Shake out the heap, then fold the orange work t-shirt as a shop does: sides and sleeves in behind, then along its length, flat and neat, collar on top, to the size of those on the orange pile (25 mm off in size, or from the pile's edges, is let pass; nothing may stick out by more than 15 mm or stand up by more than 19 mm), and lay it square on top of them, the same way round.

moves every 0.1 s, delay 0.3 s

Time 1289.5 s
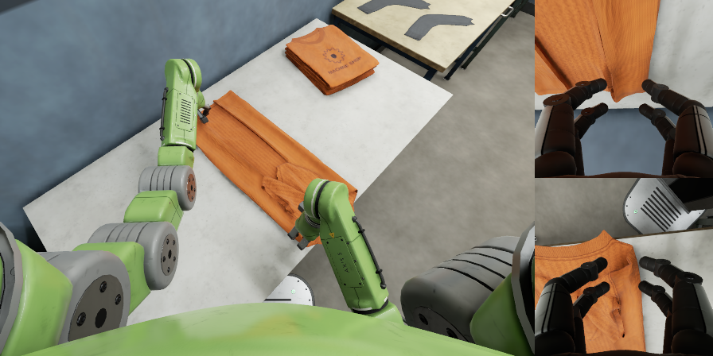C564 R529675293500600500424500435039t519472647i518528647m482528647r482472646e557629222 L433669393482594528421503439044t519530646i518470647m482470646r482530647e448617300 E500563

R501493510 L497486473496507498500
R500497505500498500500 L498493487
L500498497
R500500499
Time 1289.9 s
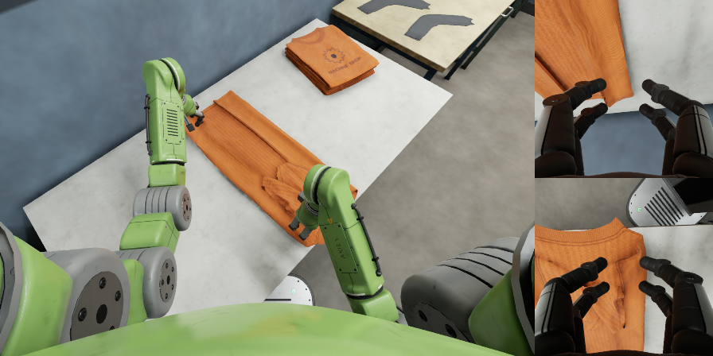C564 R529672299500600500428501430040t519472647i518528647m482528647r482472646e554628228 L431661379489596525414503450044t519530646i518470647m482470646r482530647e446622290 E500563

hold
R499505497
R497514495
R495520494
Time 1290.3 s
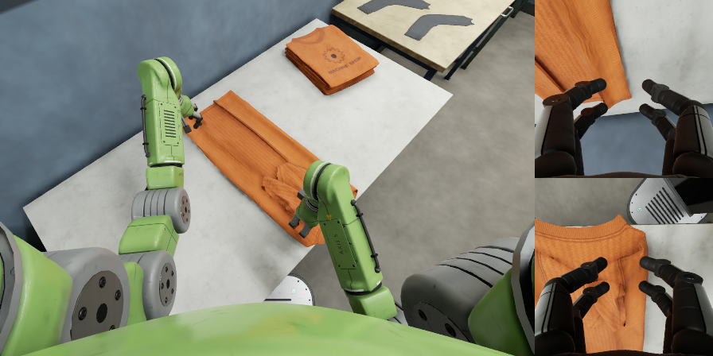C564 R529672300500600500429500430040t519472647i518528647m482528647r482472646e554628229 L431660377490597524413503451044t519530646i518470647m482470646r482530647e445622289 E500563

R494522494
R497518496
R501513499
R503510502
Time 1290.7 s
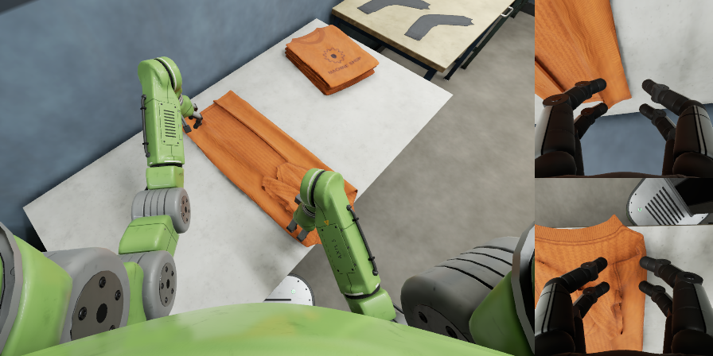C564 R527678298500600500429500430040t519472647i518528647m482528647r482472646e555630228 L431660377490597523413502451044t519530646i518470647m482470646r482530647e445621289 E500563

R503509502
R504508503
R504508502
R504507502
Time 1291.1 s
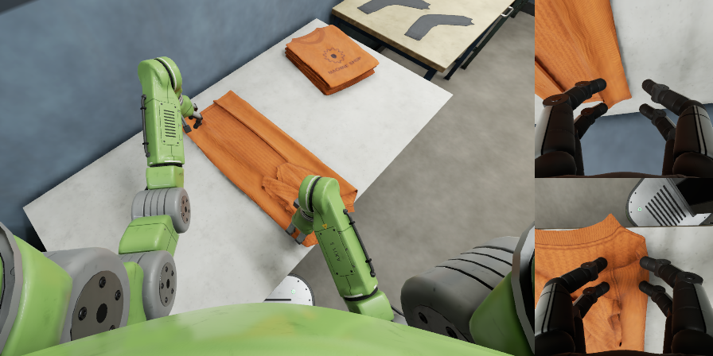C564 R527684298500600500429500429040t519472647i518528647m482528647r482472646e555632227 L431660377490597523413502451044t519530646i518470647m482470646r482530647e445621289 E500563

R504507503
R503505502
hold
hold
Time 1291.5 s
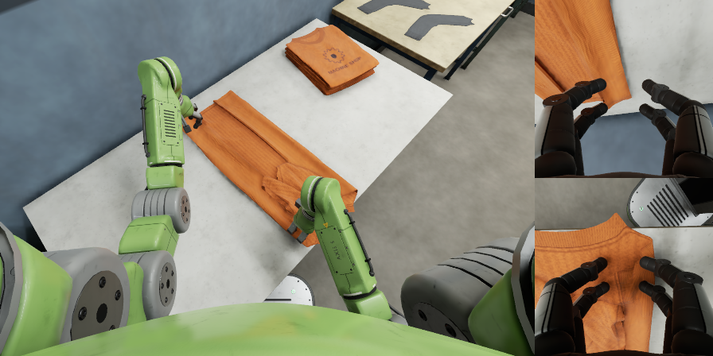C564 R529687300500600500429500430040t519472647i518528647m482528647r482472646e554633227 L431660377490597523413502451044t519530646i518470647m482470646r482530647e445621289 E500563

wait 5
R500496500
R500490500
R500486500
R500484500
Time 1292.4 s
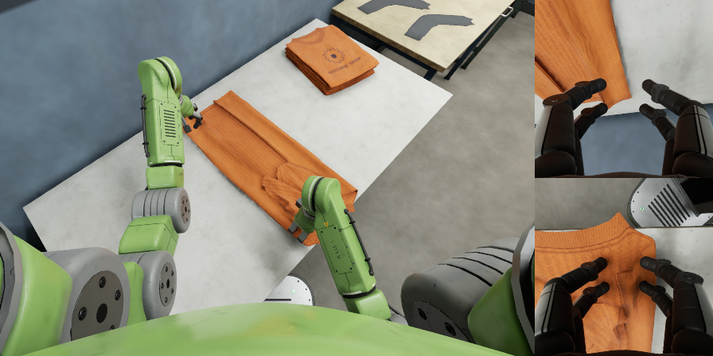C564 R529688300500600500429500430040t519472647i518528647m482528647r482472646e554633228 L431660377490597523413502451044t519530646i518470647m482470646r482530647e445621289 E500563

R499482502e499492504 Le500501501
R499479503
R498477504
R498476504
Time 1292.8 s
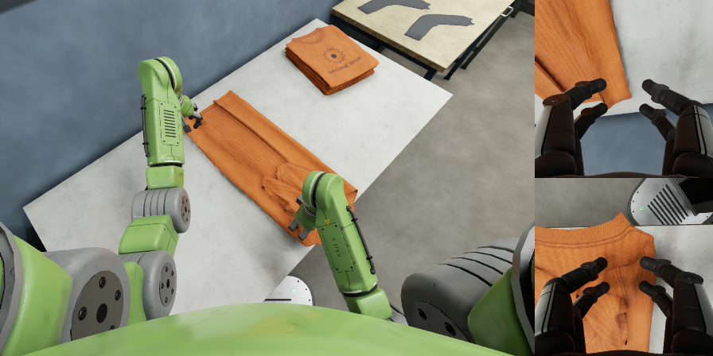C564 R529682301500600500429500430040t519472647i518528647m482528647r482472646e554632228 L431660377490597523413502451044t519530646i518470647m482470646r482530647e445622289 E500563

R499482503
R500491501
hold
R500500499
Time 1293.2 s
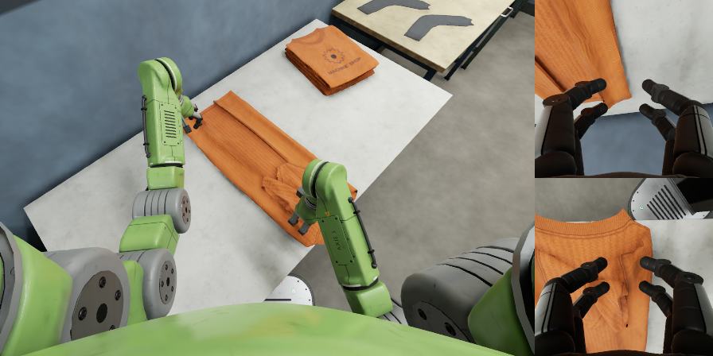C564 R528673303500600500429500430040t519472647i518528647m482528647r482472646e553629231 L431661377490597523413502451044t519530646i518470647m482470646r482530647e445622289 E500563

Le500506502
R500498505501499500500 L503498499500504501500
R499494513501496500500m500499500r500501500 L509496499499511502500i500501500
R499490519501494499500 L513493499499516503500t500499500m500501500r500499500
R499490521502493499500 L514494498499518503500m500501500
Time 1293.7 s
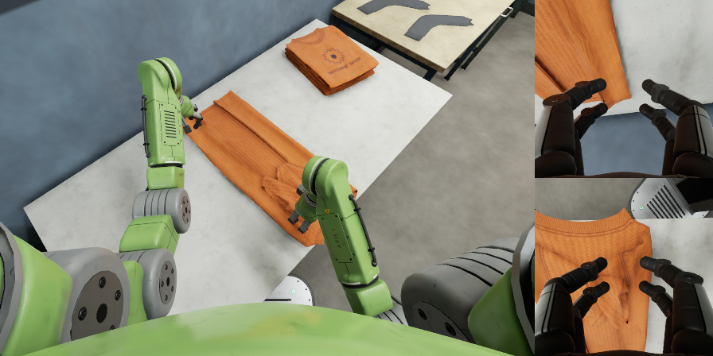C564 R528671303500600500429500430040t519472647i518528647m482528647r482472646e553628232 L431660377489597524413502451044t519530646i518470647m482470646r482530647e445622289 E500563

R498490521502493499500 L513494498499518503500t500497499i500504499m500504499r500496499
R498491521502493500500t500501500 L513493499499518503500t499500500i500501500m500500501r500499500
R498491521502493500500i500499500 L513494499499517503500m500500501
R499490521502493499500 L514494499499517503500m500499500
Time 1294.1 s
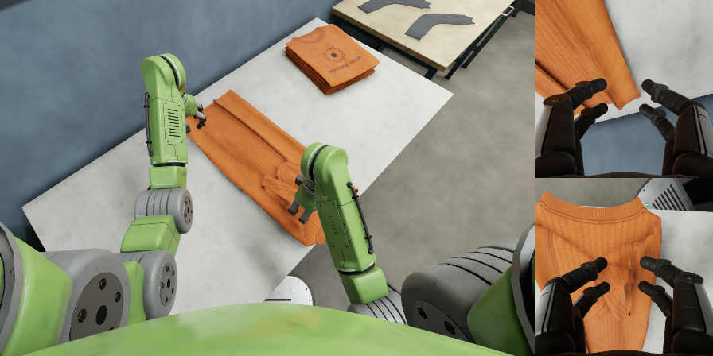C564 R528667310501600502435502424040t519472647i518528647m482528647r482472646e550626238 L436657377491597524405499469043t519529646i518471647m482471646r482530647e447622289 E500563

R499490520502494499500 L514494498498518503500i500499500
R499490520502494500500m500499500 L514493498498518503500t501500500i500500501m500501500
R499491521502493500500 L513493498499517503500t501499500i500501500
R498490521502493499500 L514494499499517503500t501500500i500501500
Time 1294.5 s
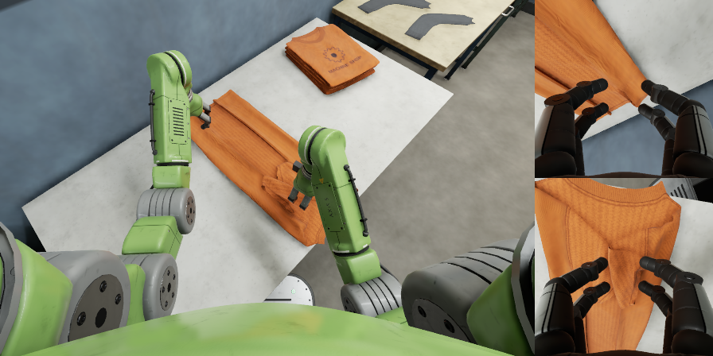C564 R527664319502600504443504418038t519473647i518528647m482528647r482473646e548625246 L441655377493597525400494494041t518529646i518472647m482471647r482528646e448621289 E500563

R498490521502493499500 L514494499499518503500t500498500i500504499m500504499r500496499
R498490520502493499500 L513493499499518503500t499500500i500501500m500501500r500499500
R499490520502493500500i500499500r500501500 L513493499499517503500t500499500
R499490521502494500500 L514494498499517503500i500499500
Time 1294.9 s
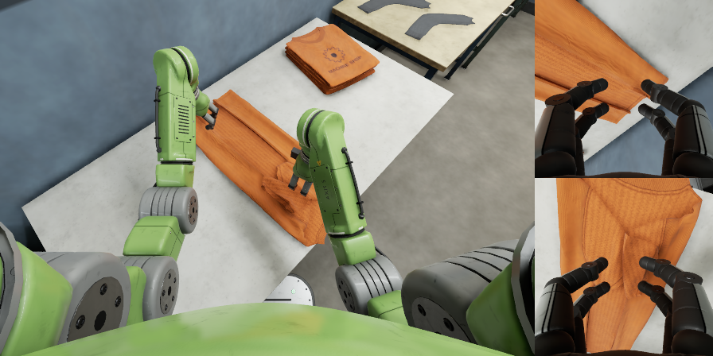C564 R527660328502600506451506413038t519473647i518527647m482527647r482473646e546622254 L447653377495597524403489520041t519529646i518472647m482472647r482528646e450619289 E500563

R499491521502494499500 L514494498499517503500i500499500m500499500
R498491520502493499500 L513494499499517503500m500500499
R498490520502493500500t500501500 L513493499499518503500t500499500m500500499
R499490521502493500500 L513493499498518503500m500500501
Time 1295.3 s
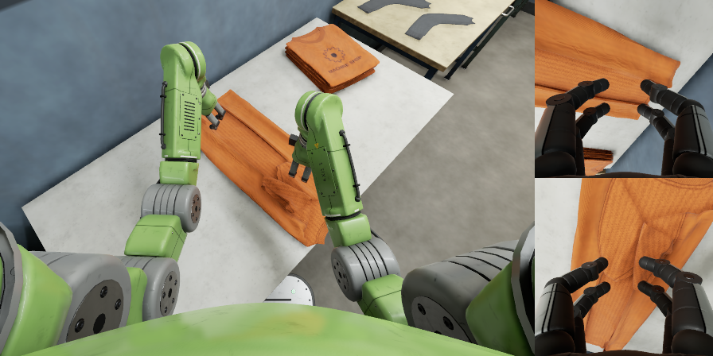C564 R526656337502600508460508409038t519473647i518527647m482527647r482473646e544620262 L453650376496597524411486544038t519528646i518473647m482473647r482527646e452618289 E500563

R499490520502493499500 L514494498498517503500m500500501
R498490520502493499500m500499500 L514493499499517503500i500501500
R498490520502494500500i500499500r500501500 L514494498499517503500t500498500i500504500m500504499r500497500
R499490520502494500500 L513493499499517503500t499500500i500501500m500501500r500500501
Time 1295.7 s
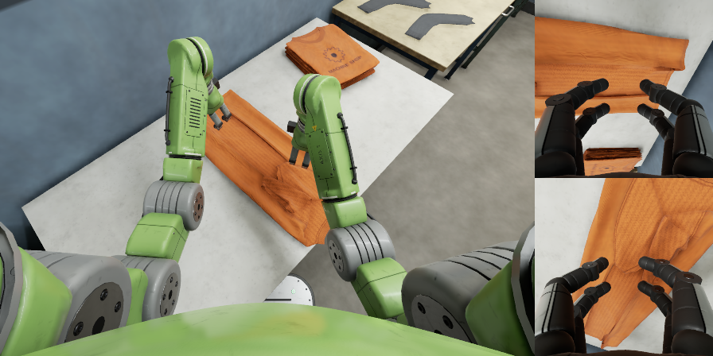C564 R525653347502599510469510406037t519474647i518527647m482527647r482473646e542617270 L458648376498597523426483565038t519527646i518473647m482473646r482527646e454615290 E500563

R499490520502493499500 L513494498499518503500r500499500
R498490521502493499500 L514493499499518503500t500500501
R498490521502493500500t500501500 L513494498499517503500t500499500
R499490521502493500500 L513493499499517503500i500501500
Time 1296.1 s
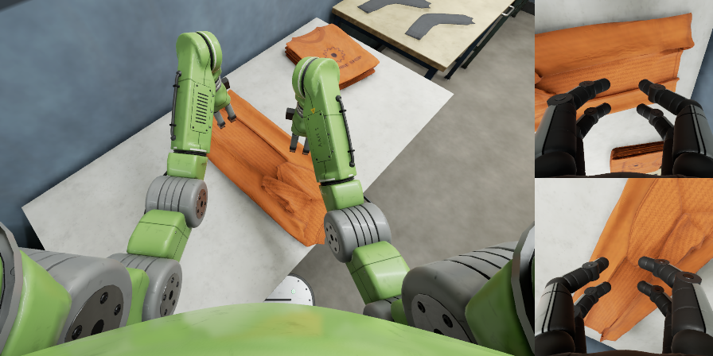C564 R524649355501599513478513403036t519474647i518526647m482526647r482474646e540614277 L464646376499598521445482582035t518526646i518475647m482475646r482526647e456613291 E500563

R499491520502494499500 L514494498499518503500m500501500
R499490520502494499500m500499500 L514494498499518503500
R498490520502493500500r500501500e498495511 L514493498499517503500e506488503
R498489520502493500500 L513493499499517503500
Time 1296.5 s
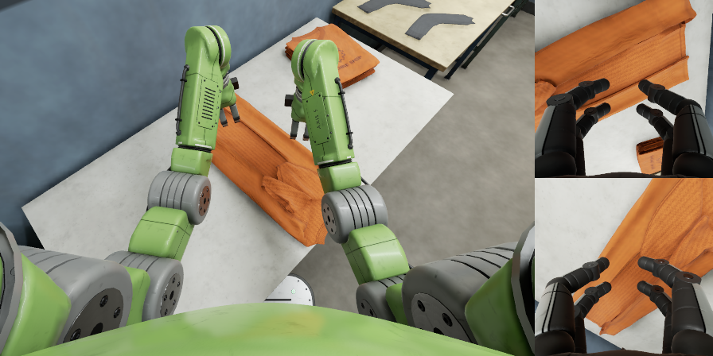C564 R524645365501599515488515402035t519475647i518526647m482526647r482474646e539610285 L469643376500598520469481593035t518525647i518474647m482474647r482526646e458610292 E500563

R499492515501495500500 L510495499499513502500
L505498499499506501500
hold
R500499498501500500500
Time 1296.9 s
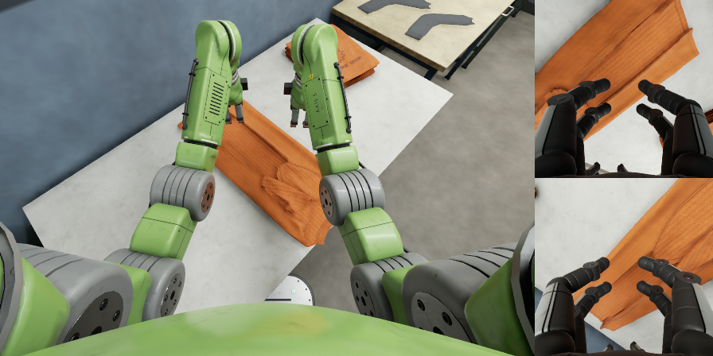C564 R523642374500599517498517401035t519475647i518526647m482525647r482475646e538607292 L475642376500598518494482598034t518525646i518475647m482475647r482526646e460606293 E500563

hold
L499499498
B500499501
B503495507
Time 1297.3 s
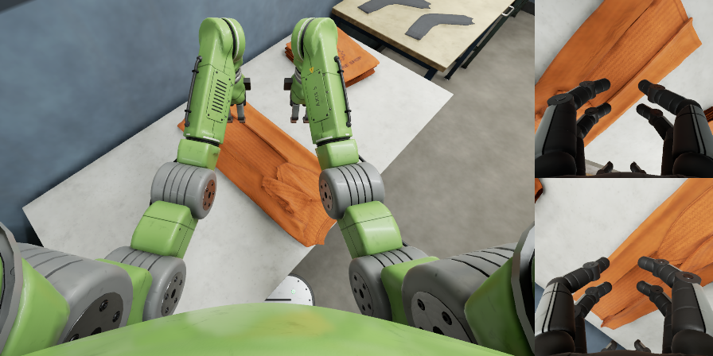C564 R523641376500599517500517401035t519475647i518526647m482525647r482475646e538606293 L476641376500599517500483599034t518525646i518475647m482475647r482526646e461605293 E500563

B507487517
B513478529
B518469540
B524461550
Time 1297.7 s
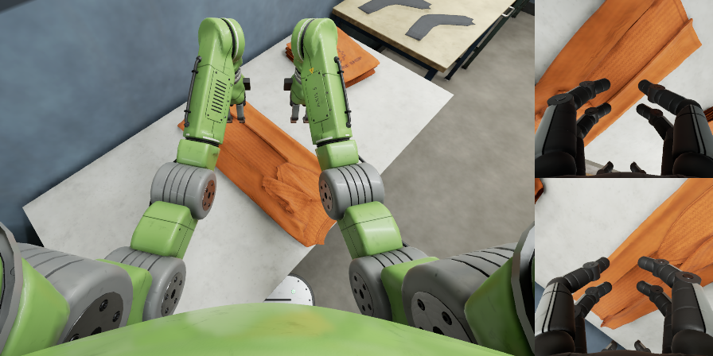C564 R523641376500598518500518402035t519475647i518526647m482525647r482475646e538606294 L476641376500598517500483598034t518525646i518475647m482475647r482526646e461606294 E500563

B528454559
B532449566
B534446572
B536443577
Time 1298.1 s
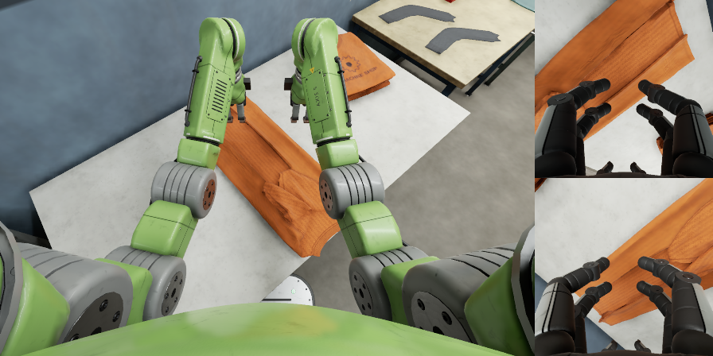C564 R524641376500598518500518402035t519475647i518526647m482525647r482475646e539606295 L477641376501598517500483598034t518525646i518475647m482475647r482526646e462605295 E500563

B538441580
B539440580
B538441578
B536443575
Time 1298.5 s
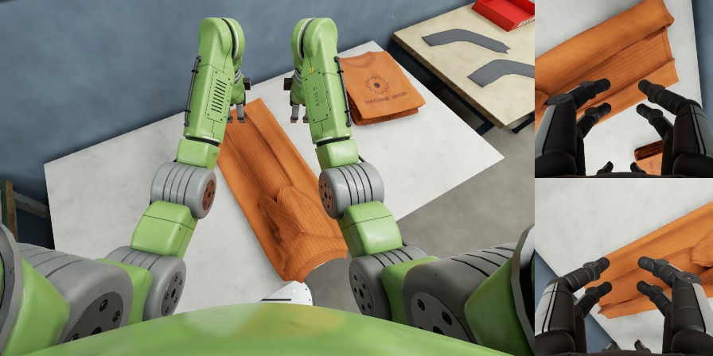C564 R523641376500598517500517402035t519475647i518526647m482525647r482475646e538606294 L476641376500598517500483598034t518525646i518475647m482475647r482526646e461605294 E500563

B534447571
B530452565
B526458557
B522464547
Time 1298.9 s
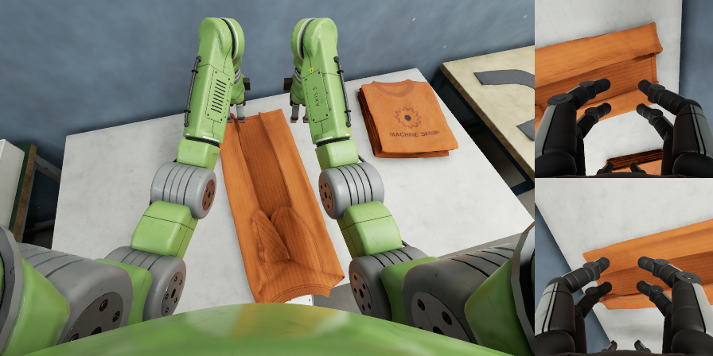C564 R523641376500598517500517402035t519475647i518526647m482525647r482475646e537606294 L476641376500599517500483599034t518525646i518475647m482475647r482526646e460605294 E500563

B517472537
B511480526
B506489514
hold
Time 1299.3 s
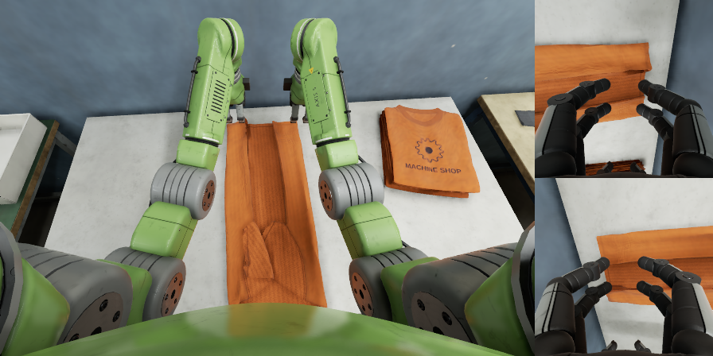C564 R522641375500598517500517402035t519475647i518526647m482525647r482475646e537606293 L476641375500599517500483599034t518525646i518475647m482475647r482526646e460606293 E500563

hold
hold
hold
hold
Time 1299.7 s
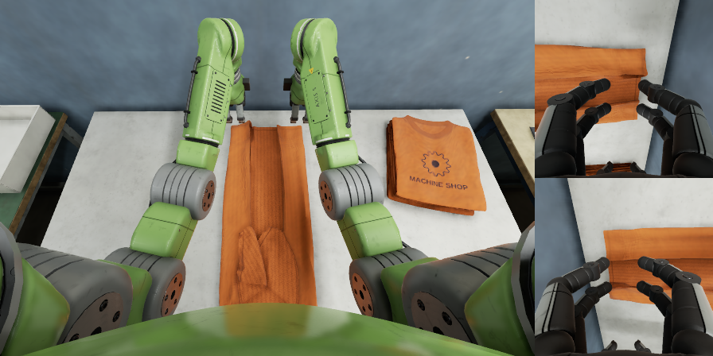C564 R522641375500598517500517402035t519475647i518526647m482525647r482475646e537606292 L476641375500599517500483599034t518525646i518475647m482475647r482526646e460606292 E500563

hold
hold
hold
hold
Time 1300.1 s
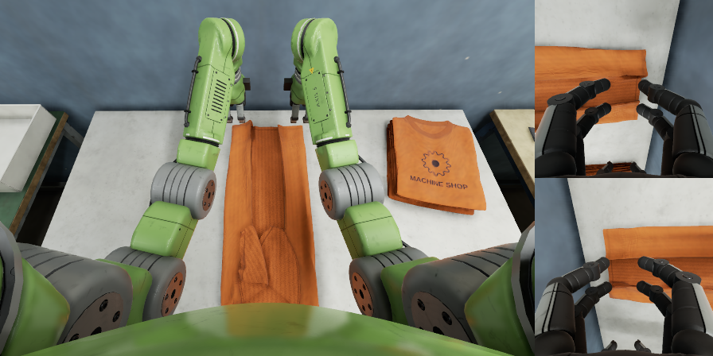C564 R523641376500598518500518402035t519475647i518526647m482525647r482475646e538606294 L476641376501598517500483598034t518525646i518475647m482475647r482526646e461605294 E500563

hold
hold
R500504499e500504502 L500504499e500504502
R500511499e500511502 L500511499e500511502
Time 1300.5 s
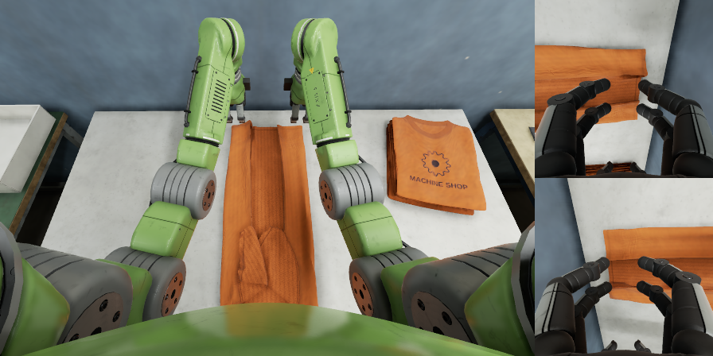C564 R523641376500598517500517402035t519475647i518526647m482525647r482475646e538606293 L476641375500599517500483599034t518525646i518475647m482475647r482526646e461605293 E500563

R500519499e500519501 L500519499e500519501
R500524499e500523501 L500524499e500523501
R500528499e500526501 L500528499e500526501
R500526499e500525501 L500526499e500525501
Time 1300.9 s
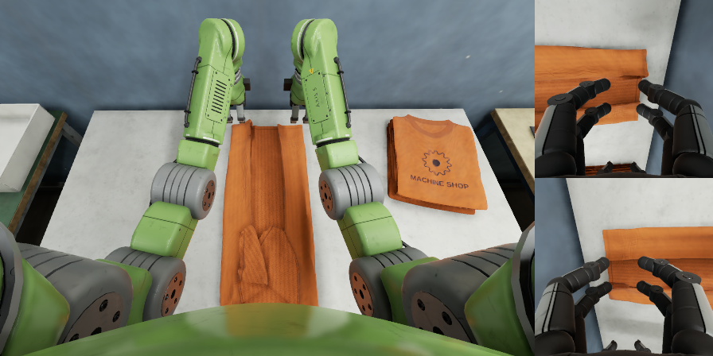C564 R523641376500598517500517402035t519475647i518526647m482525647r482475646e538606293 L476641376500599517500483599034t518525646i518475647m482475647r482526646e461606293 E500563

R501522499e500523501 L500522499e500523501
R501520499e500521502 L500520499e500521502
R500520498e500521502 L500520498e500521502
R500520499e500521502 L500520499e500521502
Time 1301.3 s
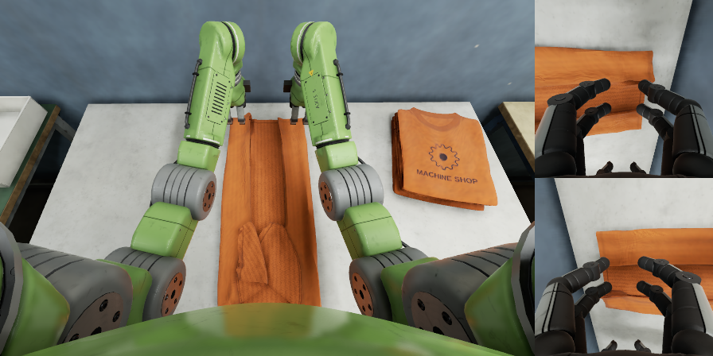C564 R523643376500598517500517402035t519475647i518526647m482525647r482475646e538607293 L476643376500599517500483599034t518525646i518475647m482475647r482526646e461606293 E500563

R500517499e500519502 L500517499e500519502
R500510499e500513503 L500510499e500513502
hold
hold
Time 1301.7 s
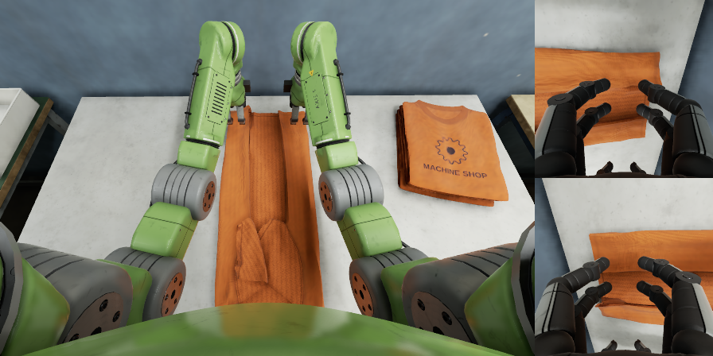C564 R523643376500598517500517402035t519475647i518526647m482525647r482475646e538607293 L476643376500599517500483599034t518525646i518475647m482475647r482526646e461606293 E500563

hold
hold
hold
R499505508498500500500 L499505508498500500500
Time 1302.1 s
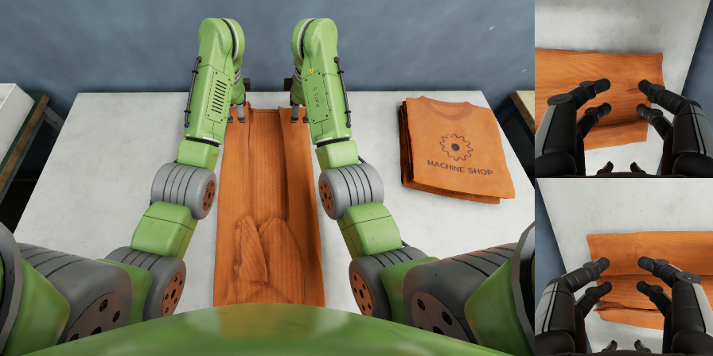C564 R523641376500598518500518402035t519475647i518526647m482525647r482475646e538606293 L476641376500598517500483598034t518525646i518475647m482475647r482526646e461606293 E500563

R498510517497500500500 L498510517497500500500
R498512523496500500500 L498512522496500500500
R497513523496500500500 L498513522496500500500
R497512521496500500500 L498512521496500500500
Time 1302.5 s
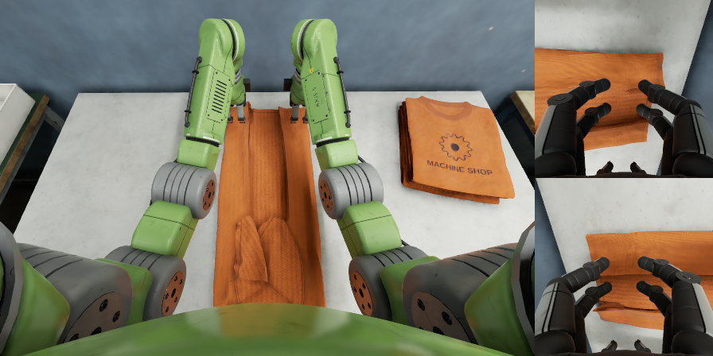C564 R523642377500599516500516401035t519475647i518526647m482525647r482475646e538606295 L476642377500599516500484599034t518525646i518475647m482475647r482526646e461605295 E500563

R498512520497499500500 L498511520497500500500
R498511520497499500500 L498511520497499500500
R498511519497500500500 L498511519497499500500
R499506512 L499506512
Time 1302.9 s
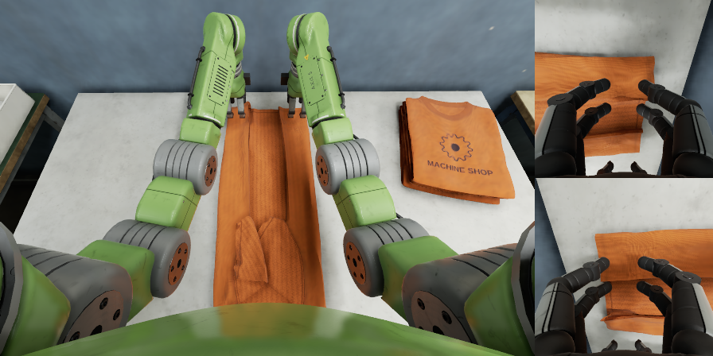C564 R522648386500600510500510400035t519475647i518526647m482525647r482475646e536600305 L475648386500600509500491600034t518525646i518475647m482475647r482526646e462600305 E500563

R500502504
L500499498
hold
hold
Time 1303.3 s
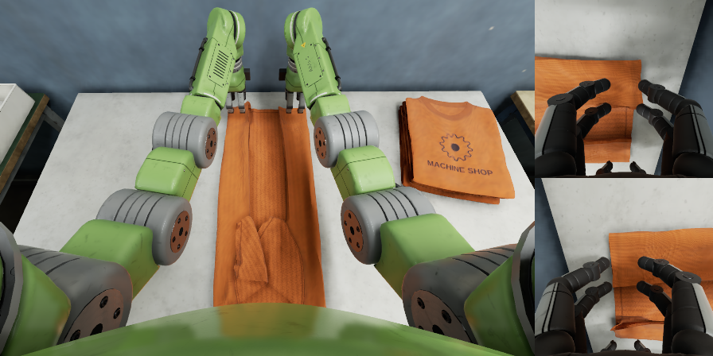C564 R521653393500600505501505400035t519475647i518526647m482525647r482475646e535593314 L475653393500600504499496600034t518525646i518475647m482475647r482526646e462593313 E500563

hold
R500506502499500500500t500497500i500502500m500503500r500497500 L499506503499500500500t500503500i500497500m500497500r500502500
R500512504497500500500 L498513506498500500500
R500516505497500500500i500502500 L498516507497500500500r500502500
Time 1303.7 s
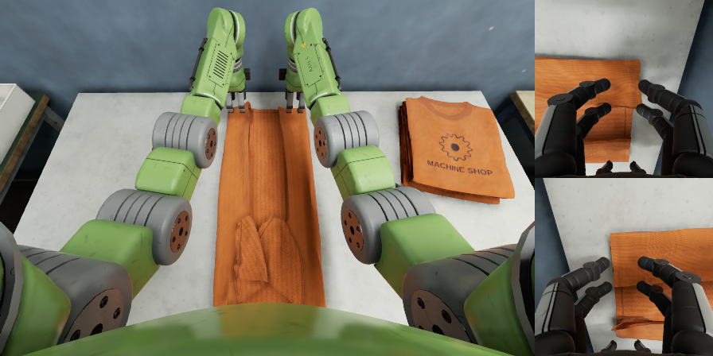C564 R521653394500600505501505400035t519475647i518526647m482525647r482475646e535594314 L475652394500600505499495600034t518525646i518475647m482475647r482526646e462594314 E500563

R500515505497500500500 L498515507497500500500
R500516502 L499514503
R500514500 L499514499499500500500
R500512496500500501500 L500512497
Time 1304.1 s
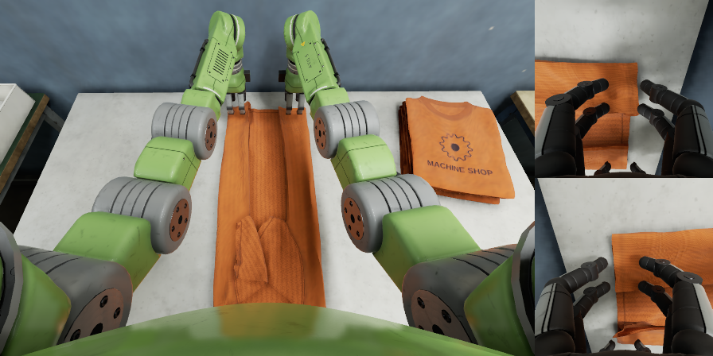C564 R521657396500600502501502400039t519472647i518527647m482528647r482473646e535590318 L474657396500600502499498600040t518528646i518473647m482473647r482527647e462590318 E500563

R500505497 L500505497e500495504
R501503496500500500500 L500503496e499504499
Le499505499
hold
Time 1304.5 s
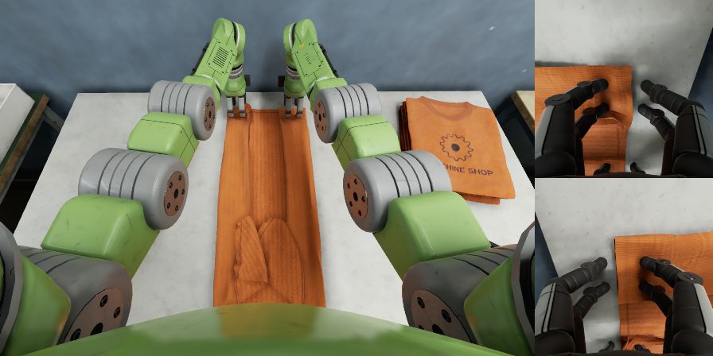C564 R521663397500600500501500400040t519472647i518528647m482528647r482472646e534584322 L474663397500600499499501600040t518528646i518472647m482472647r482528647e463583323 E500563

hold
Ri500502501 Lm500499500
Li500498500
Rm500502501 Li500498501
